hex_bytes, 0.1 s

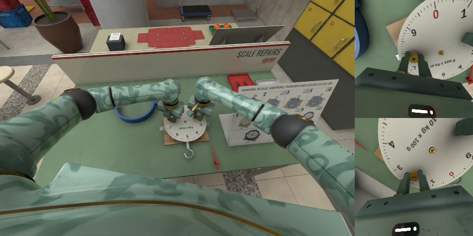R 106 566 356, -1 100 -1, -89 0 46, 22. L -28 566 344, 0 100 0, 89 0 -45, 23. Base. Head 9 58. Camera 632, 0 85 53, 100 0 0

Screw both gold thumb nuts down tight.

7F97FB8017F97FFAE2FF88028048007FF800ACEFF8800800800800800
